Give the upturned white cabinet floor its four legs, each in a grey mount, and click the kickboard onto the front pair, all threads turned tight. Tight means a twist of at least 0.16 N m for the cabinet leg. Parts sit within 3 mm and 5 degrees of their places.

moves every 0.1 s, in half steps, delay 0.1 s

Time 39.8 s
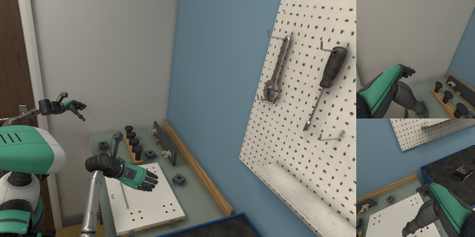C525 R482651435510567573596513475096t515488623i521606624m504606625r487607622l472604602e452667337 L384652554568564536529522407096t515512623i521394624m504394625r487393622l472396602e287675514

hold
R500496500 L500496500
R497488500e499492501 L499490499e495488497
R496480498e496484501 L496482498e491476492
R496472498501500499500e492476500 L496474498e489464494
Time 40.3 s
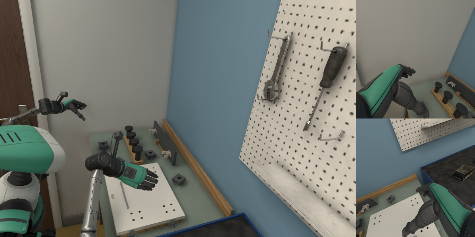C525 R481650435510567573596513475096t515488623i521606624m504606625r487607622l472604602e452666337 L384650554568564536529522407096t515512623i521394624m504394625r487393622l472396602e287674514

R496468498e490470498 L496468498501500499500e489456499
R499460499e487460498 L497460500e487448501
R499454499e485452498 L497456500e489440502
R499450499e486450499 L499452499e491436505
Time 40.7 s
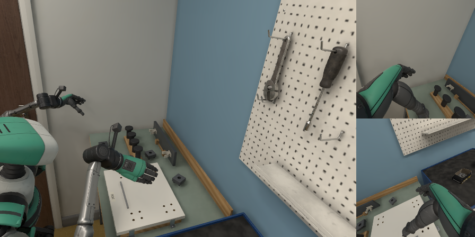C525 R481641435510567574596513476096t515488623i521606624m504606625r487607622l472604602e450659337 L383642554568563537529522407096t515512623i521394624m504394625r487393622l472396602e285665513

R500444500499500498500e487448503 L500444500e494434508
R501450502e487450501 L500448500e495438507
R500458500e487454498 L500456500499500498500e494446505
R500462500e487458498 L500460500e494450505
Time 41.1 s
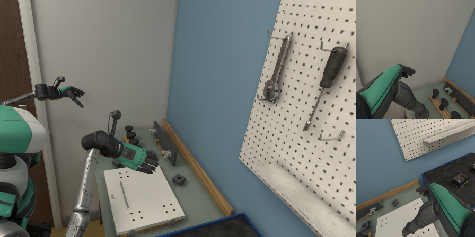C525 R480630435510567574596512476096t515488623i521606624m504606625r487607622l472604602e447648338 L382631554568563536529522407096t515512623i521394624m504394625r487393622l472396602e283651514

R500456500e487454498 L500456500e495448507
R500458500e487454498 L500458500e495448507
R500456500e489454499 L500456500e497446505
R500458500e489456499 L500458500e497448505
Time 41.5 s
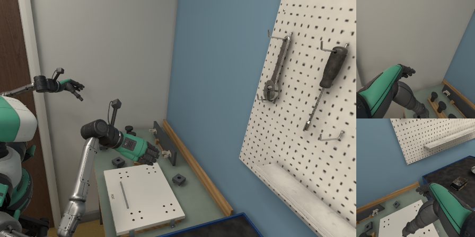C525 R480621434510567573596512476096t515488623i521606624m504606625r487607622l472604602e444638337 L382622554569563536529522407096t515512623i521394624m504394625r487393622l472396602e282640516

R500458500e489456499 L502458499e498448507
R500456500e489454499 L502456499e498448507
R500456500e489452499 L500456500e498448507
R501456502e490452501 L501454502e500448506
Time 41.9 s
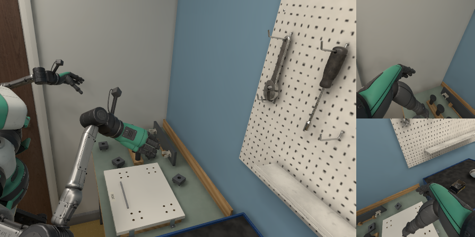C525 R481611434510567574596512476096t515488623i521606624m504606625r487607622l472604602e442628337 L383612554569563536529522407096t515512623i521394624m504394625r487393622l472396602e281629517

R501458502e492456499 L501458502e500450506
R502458499e492456499 L500458500e500452506
R502456499e492454499 L500456500e500450506
R500456500e493454501 L500454500e500448506
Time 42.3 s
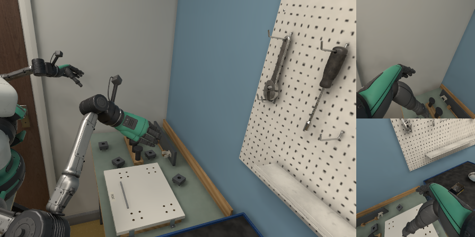C525 R481601435510567573596512476096t515488623i521606624m504606625r487607622l472604602e439618337 L383602554569563536529522407096t515512623i521394624m504394625r487393622l472396602e281618519

R500456500e493454501 L500456500e501448504
R501458502e493454501 L502458499e500450503
R501456502e493454501 L503456500500500503500e501450504
R500462500e496462501 L501462502e501458504
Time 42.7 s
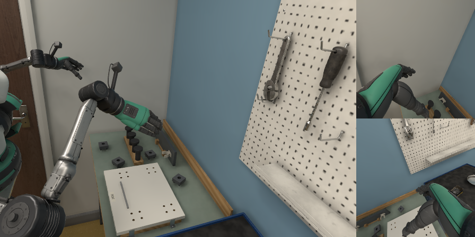C525 R481592435510567573596512476096t515488623i521606624m504606625r487607622l472604602e438608337 L383593554569563536529522407096t515512623i521394624m504394625r487393622l472396602e281607519

R502466499e496464501 L500464500500500500500e500462503
R501460502501500502500e496460501 L500460500e498456501
R500458500e496456501 L500458500e498452501
R500458500e496454501 L502458499e498450501
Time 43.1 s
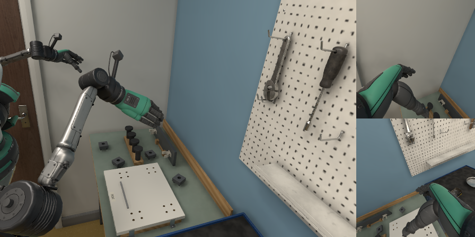C525 R481583435510567574596513476096t515488623i521606624m504606625r487607622l472604602e437599337 L383584554568564536529522407096t515512623i521394624m504394625r487393622l472396602e281598520

R502458499e497454500 L502456499e501450502
R503456500e497454503 L503454500e500450500
R503462500e498460501 L501460502e500456500
R500468500e498464501 L500468500e496458498
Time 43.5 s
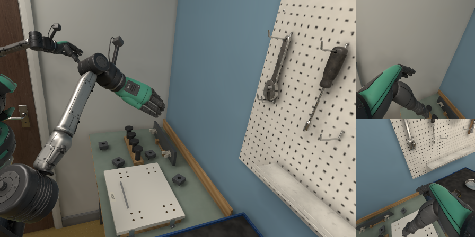C525 R481574435510567574596513476096t515488623i521606624m504606625r487607622l472604602e436589337 L383575554568564536529522407096t515512623i521394624m504394625r487393622l472396602e281587520

R500470500e497462497 L500470500e492454494
R500476500e499472498 L500476500e495462494
R499486498498500501500e501484502 L500484500e497480497
R500494500 Le499494498
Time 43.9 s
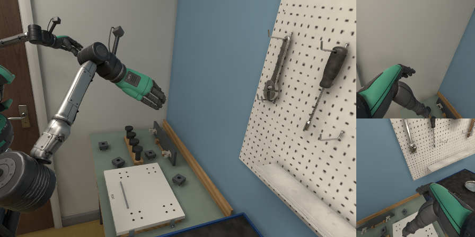C525 R481568435510567574596513475096t515488623i521606624m504606625r487607622l472604602e436582337 L384569554568563536529522407096t515512623i521394624m504394625r487393622l472396602e280578520

hold
hold
hold
hold
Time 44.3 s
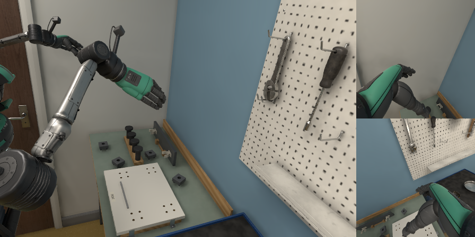C525 R482568435509567573596513475096t515488623i521606624m504606625r487607622l472604602e436581337 L384569554568564536529522407096t515512623i521394624m504394625r487393622l472396602e279577519

hold
R499498498 E490507
E467524
E433547
E401569
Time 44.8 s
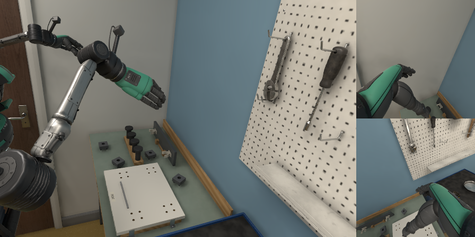C525 R481568435510567573596513475096t515488623i521606624m504606625r487607622l472604602e436581337 L384569554568564536529522407096t515512623i521394624m504394625r487393622l472396602e279577519

E380585
L500498500499500502500 E373589
E383582
E408565
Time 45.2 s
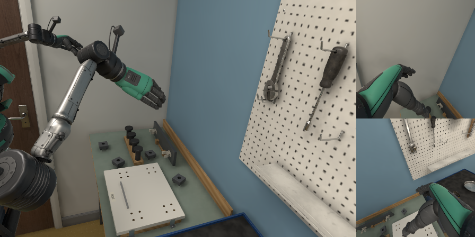C525 R481568435510567573596513475096t515488623i521606624m504606625r487607622l472604602e436581337 L384569554568564536529522407096t515512623i521394624m504394625r487393622l472396602e280577520

E444540
hold
hold
hold
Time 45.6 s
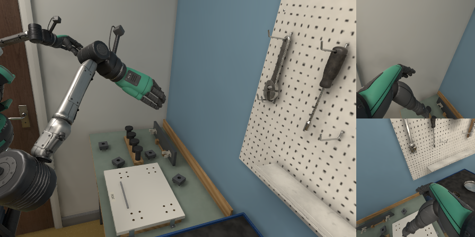C525 R481568435510567573596513475096t515488623i521606624m504606625r487607622l472604602e436581337 L384569554568564536529522407096t515512623i521394624m504394625r487393622l472396602e280577520

hold
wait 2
B501500499
B504497492
B512491479
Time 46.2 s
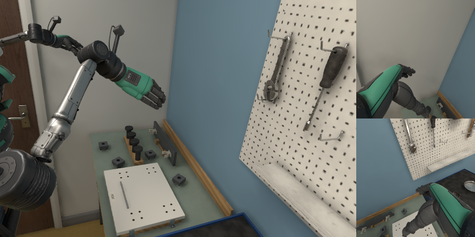C525 R482568435510567573596513475096t515488623i521606624m504606625r487607622l472604602e436581337 L384569554568564536529522407096t515512623i521394624m504394625r487393622l472396602e280577520

B520485464
B527480452
B532475442
B536472436
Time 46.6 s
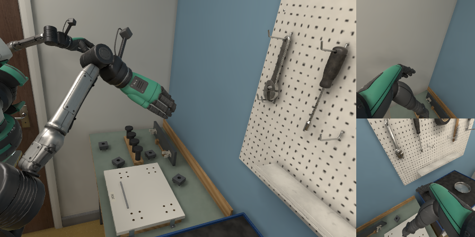C525 R493568415519567571592513464096t515488623i521606624m504606625r487607622l472604602e437581326 L411569546572564527517521404096t515512623i521394624m504394625r487393622l472396602e300577523

B537471433
B536472434
B532474439
B528478447
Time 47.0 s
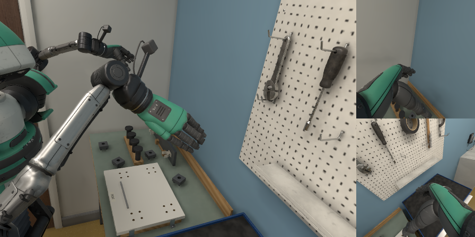C525 R512568378532567567583513446096t515488623i521606624m504606625r487607622l472604602e437581303 L457569522575564513498522402096t515512623i521394624m504394625r487393622l472396602e341577523

B523483458
B516489472
B507495487
hold
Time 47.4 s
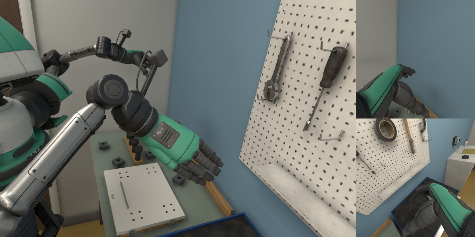C525 R517569356539567563577514437096t515488623i521606624m504606625r487607622l472604602e434581288 L479569505576565504487522403096t515512623i521394624m504394625r487393622l472396602e368577519

L487498510499500498500
hold
hold
hold
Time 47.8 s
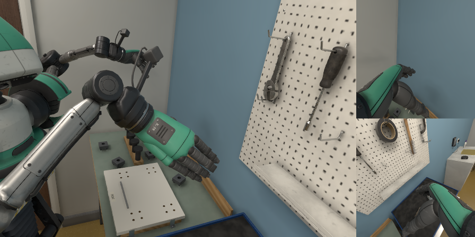C525 R515567358540567562577513437096t515488623i521606624m504606625r487607622l472604602e433581288 L476568507577564504487522403096t515512623i521394624m504394625r487393622l472396602e369577519

hold
E512500
E538500
E572500
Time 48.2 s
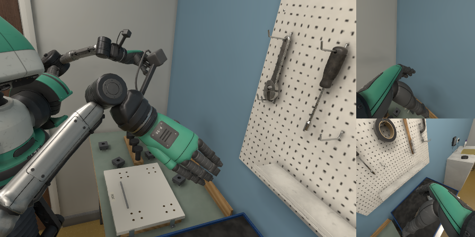C525 R516568356539567563577513437096t515488623i521606624m504606625r487607622l472604602e433581288 L478568506577564504487522403096t515512623i521394624m504394625r487393622l472396602e369577519

E604500
E627500
E639500
E636500
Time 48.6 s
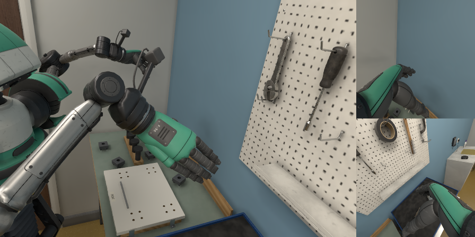C525 R516568357540567562577513437096t515488623i521606624m504606625r487607622l472604602e433581288 L477568507577564504487522403096t515512623i521394624m504394625r487393622l472396602e369577519

E620500
E591500
E555500
hold
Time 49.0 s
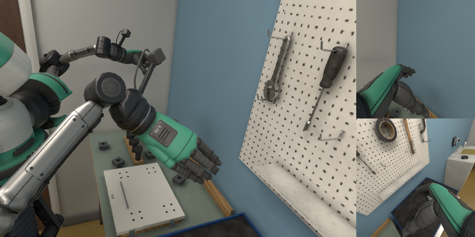C525 R516568357539567562577513437096t515488623i521606624m504606625r487607622l472604602e433581288 L477568506577564504487522403096t515512623i521394624m504394625r487393622l472396602e369577519

hold
hold
hold
hold
hold
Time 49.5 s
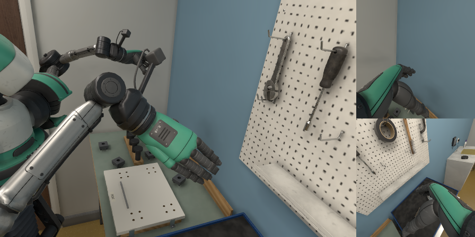C525 R516568357539567562577513437096t515488623i521606624m504606625r487607622l472604602e433581288 L477568506577564504487522403096t515512623i521394624m504394625r487393622l472396602e369577519

hold
Li499500500m500507500r500502500
Li497500500m500533494r500520501l501508504
Li495500500m501555473r501551487l503537506
Lm502549457r502561457l507561486
Li497500500m502526462r502540448l506552460
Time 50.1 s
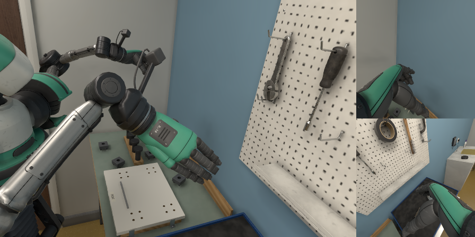C525 R516568357539567562577513437096t515488623i521606624m504606625r487607622l472604602e433581288 L477568506577564504487522403078t515512623i517395624m505442608r488434615l474423609e369577519

Lm501507480l504524456
Lm500502493r501501488l500503472
Lm500500495r500500498l500500492
Lm500500496r500500498l501500498
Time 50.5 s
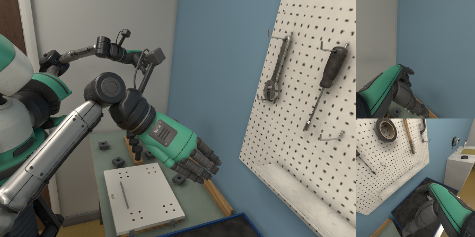C525 R516568357540567562577513437096t515488623i521606624m504606625r487607622l472604602e433581288 L477568506577564504487522403071t515512623i515395624m506457578r490460570l478461562e369577519

L501498498l501500498
L505494496503502500500r500500498l500500498
L510486493507504500500r500500498l500500499
L517480490510506503500
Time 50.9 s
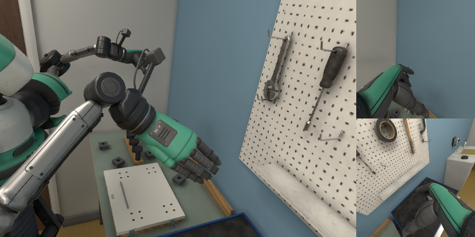C525 R516568357540567562577513437096t515488623i521606624m504606625r487607622l472604602e433581288 L478567506577564504486523404072t515512623i515395624m506456575r490460567l479462560e369577519

L522478486513508502500
L527474482514510500500
L531470478514510500500e547498509
L536468474514512500500e556498508
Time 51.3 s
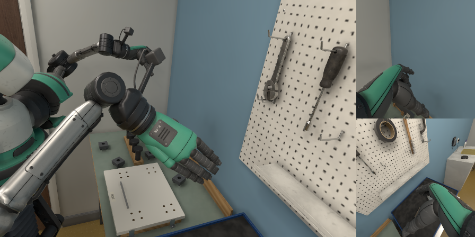C525 R516568357540567562577513437096t515488623i521606624m504606625r487607622l472604602e433581288 L483562503576564506480532408071t515512623i515395624m506456575r490460567l479462560e377577521

L539470469514516500500
L544474465513520499500
L551480463510522497500e568528504
L554488458506526495500e572536499
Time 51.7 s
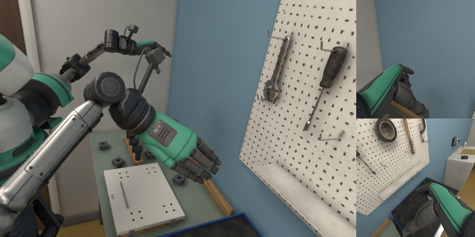C525 R516568357540567562577513437096t515488623i521606624m504606625r487607622l472604602e433581288 L492556495576564503468541415071t515512623i515395624m506456575r490460567l479462560e391579523

L558496453501530491500e574550496
Re503502500 L561500448495532487500e570564491
L561510448490534483500e563578483
L560516454484536481500e549588479
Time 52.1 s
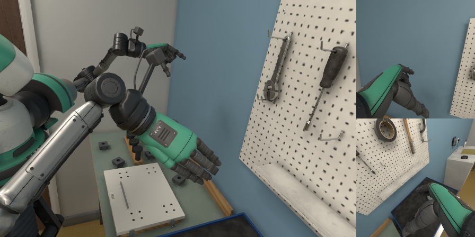C525 R516568357539567562577513437096t515488623i521606624m504606625r487607622l472604602e434582288 L505556484579559484453543423071t515512623i515395624m506456575r490460567l479462560e408590522

L554524465481534479500e541602470
L546530486477526477500e525614464
L538538512476518475500e510618455
L529554538473508476500e491622447
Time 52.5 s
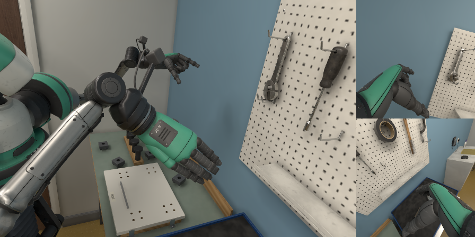C525 R516568357539567562577513437096t515488623i521606624m504606625r487607622l472604602e434582288 L517561478581542459442541429071t515512623i515395624m506456575r490460567l479462560e416611516

L517570566475498477500e471620440
L504588591475488480500e451614434
L489606612477480484500e436604428
L469624627484472488500
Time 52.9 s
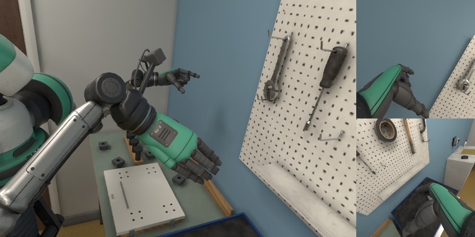C525 R516568357539567562577513437096t515488623i521606624m504606625r487607622l472604602e434582288 L520577494587520455451535420071t515512623i515395624m506456575r490460567l479462560e410637503

L446642636487464494500
L422660641490458500500
L395676641493456510500
L368690634494456518500e388524423
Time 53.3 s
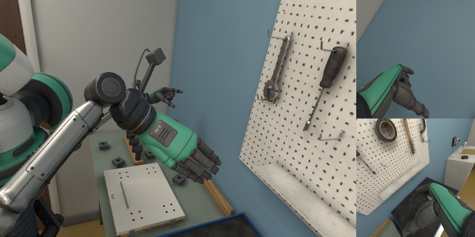C525 R516568357539567563577513437096t515488623i521606624m504606625r487607622l472604602e434582288 L506609525597515479476529408071t515512623i515395624m506456575r490460567l479462560e391654486

L349696623492456526500e390508430
L336696607486460530500e399492438
L327688588481464531500e409482448
L319674573478466531500e418474457
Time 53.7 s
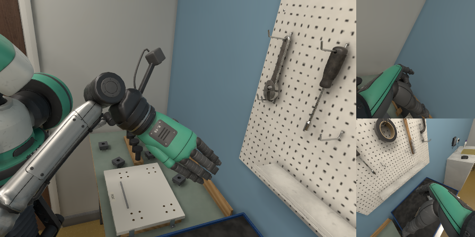C525 R516568357539567563577513437096t515488623i521606624m504606625r487607622l472604602e434582288 L472652552594534507501520402071t515512623i515395624m506456575r490460567l479462560e366656471

L316658559476466530500e429470465
L318634545477468525500e439468472
L324610534479470522500e446468476
L335588525482472522500e455470480
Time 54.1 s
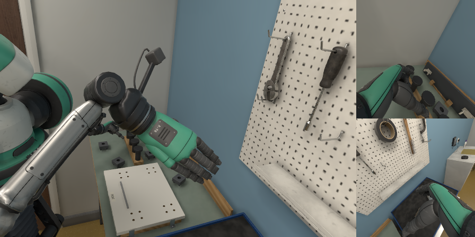C525 R516568357539567563577513437096t515488623i521606624m504606625r487607622l472604602e434582288 L431685565581554522522506403071t515512623i515395624m506456575r490460567l479462560e350649463

L354568516484476518500e463472483
L375548510490480515500e470474486
L401534506492482511500e478480489
L429520504494488508500e486486492
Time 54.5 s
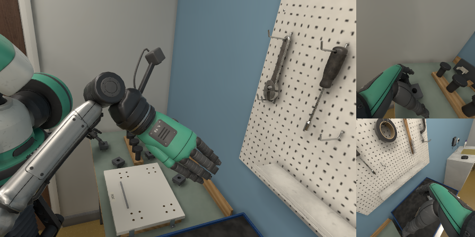C525 R516568357539567562577513437096t515488623i521606624m504606625r487607622l472604602e434582288 L400699568569566529538501407071t515512623i515395624m506456575r490460567l479462560e341642459

L457512502497492505500e492494494
L483504500e497498498
Le500502500
L502498501
